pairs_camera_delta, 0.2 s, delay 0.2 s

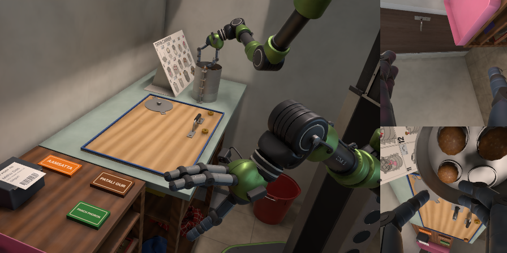R 73 -332 1533, -47 84 27, 88 47 4, 41, tips 0 -29 146, 12 29 146, -12 28 147. L -7 140 504, -90 38 -20, 20 78 59, 126, tips 0 75 145, 12 -74 147, -12 -74 147. Base. Camera 663, 12 -86 -49

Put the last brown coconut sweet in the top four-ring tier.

R: position x=-8 y=+18 z=-102 rotation rx=+2.8 ry=-7.9 rz=-7.4 grip=+1 thumb thumb_x=+0 thumb_y=-1 thumb_z=+0 index index_x=+0 index_y=+0 index_z=+0 middle middle_x=+0 middle_y=+1 middle_z=+0 | L: position x=+0 y=+0 z=+0 rotation rx=+0.1 ry=+0.0 rz=+0.0 | base forward=+0 left=+0 turn_left=+0.0
